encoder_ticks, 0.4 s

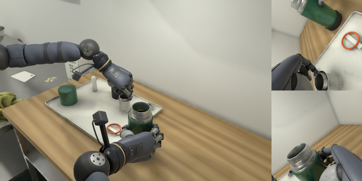R joints 25 27 -67 115 -31 -62 143, 509 20 104, 55 74 -39, 81 -58 4, 65, tips 21 9 125, 23 88 125, 5 88 125, -12 84 121, -28 84 109. L joints 43 49 -47 93 -107 53 126, 600 234 75, 40 12 -91, -28 96 0, 24, tips 15 -19 124, 16 -72 125, 6 -43 72, -10 -40 64, -21 -39 57. Torso joints 679. Base. Camera 207 -353 533, 52 68 -52, 80 -60 2
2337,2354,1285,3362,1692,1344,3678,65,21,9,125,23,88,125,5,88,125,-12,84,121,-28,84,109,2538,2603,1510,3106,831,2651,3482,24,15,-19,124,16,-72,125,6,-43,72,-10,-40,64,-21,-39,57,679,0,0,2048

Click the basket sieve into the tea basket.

2336,2353,1285,3355,1699,1345,3679,50,19,62,108,21,59,121,5,70,122,-13,76,121,-28,84,109,2588,2615,1525,3153,838,2717,3534,10,15,-25,124,16,-65,124,6,-43,67,-10,-40,60,-20,-39,54,679,0,0,2048
